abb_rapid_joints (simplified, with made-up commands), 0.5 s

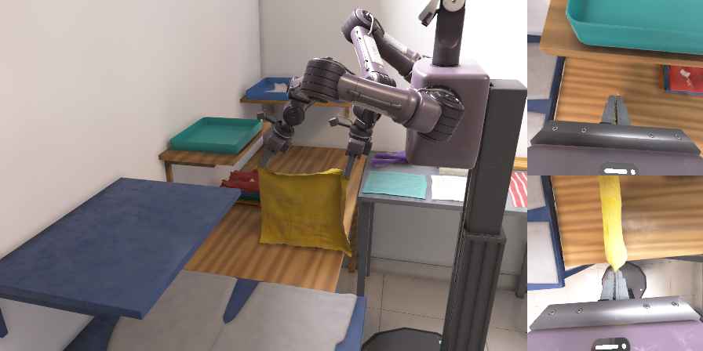R joints 127 -3 -105 125 -64 10 37, 308 50 1077, 24 1 -97, 0 -100 -1, 2. L joints 112 19 -114 97 -64 -12 -13, 585 49 1083, 51 0 -86, -1 -100 0, 2. Torso joints 816. Base. Camera 166 1373 1624, 28 -88 -39, -96 -29 -3
T_ROB_R: MoveAbsJ [127.4,-2.8,-104.7,124.6,-63.6,10.2,37.2], v10, fine, tool0;
T_ROB_R: g_MoveTo 1.8;
T_ROB_L: MoveAbsJ [111.5,18.8,-113.6,97.1,-64.4,-11.9,-12.9], v10, fine, tool0;
T_ROB_L: g_MoveTo 1.9;
Set_torso [816.5];
Set_base [0.0,0.0,0.0];

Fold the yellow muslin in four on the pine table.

T_ROB_R: MoveAbsJ [124.5,0.2,-109.9,129.4,-61.8,3.6,36.9], v100, fine, tool0;
T_ROB_R: g_MoveTo 0.0;
T_ROB_L: MoveAbsJ [107.5,12.6,-114.1,92.6,-63.3,-14.6,-10.9], v100, fine, tool0;
T_ROB_L: g_MoveTo 5.0;
Set_base [-0.2,0.2,0.0];
